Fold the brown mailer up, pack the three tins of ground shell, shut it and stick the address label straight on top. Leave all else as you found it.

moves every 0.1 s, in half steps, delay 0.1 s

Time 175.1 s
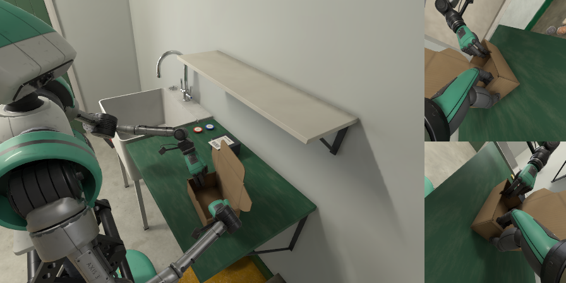C537 R514695386523596516460494591003t515537624i525555625m505556625r490543556l478542551e457650299 L492692434526596506461505592009t515457623i523432625m506433624r490456556l478458551e391645464

L502504500t503478490i499507498m500508497
L502508500t503482492i499505498m500506497
L502514500t502485494i499504499m500505498
L502518498t502487495i499503499m500504498
L502520498t502489496i500502500m500503499
L502524500t501489496
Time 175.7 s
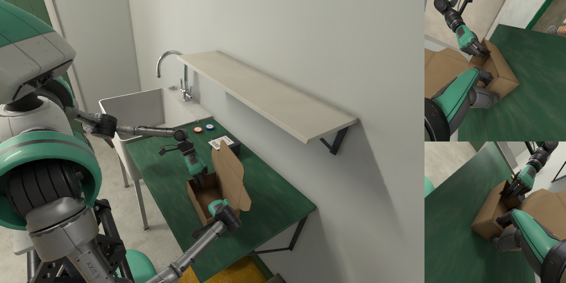C537 R514695386523596516460494591003t515537624i525555625m505556625r490544556l478542551e457650299 L492693434527596506461505592011t515458623i523431624m506432624r490457556l478458551e391645464

Lt501490496i500501500m500502499
L500524500
hold
Lt501490497m500501500
Lt501491497
L500516500t502483493i500504499m500505499l501501500
L500504500t504473486i499510497m499510496
L502498500t504472486m499511496
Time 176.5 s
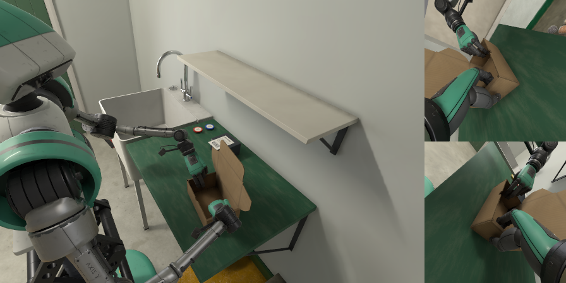C537 R514695386523596516460494591003t515537624i525555625m505556625r490543556l478542551e457650299 L492693434527596506460505592010t515458623i523432624m506432624r490457556l478459551e391645464

Lt504472486i499511497m499512496
Li499511497
L502500498l500499500
hold
hold
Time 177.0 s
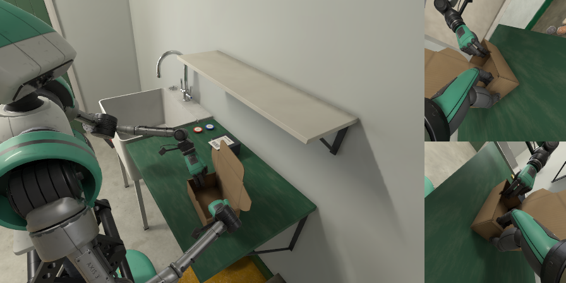C537 R514695386523596516460494591003t515537624i525555625m505556625r490543556l478542551e457650299 L492693435526596506461505592008t515457623i523433624m506434624r490457556l478458551e391645464

hold
hold
L502498498
L502496498
hold
hold
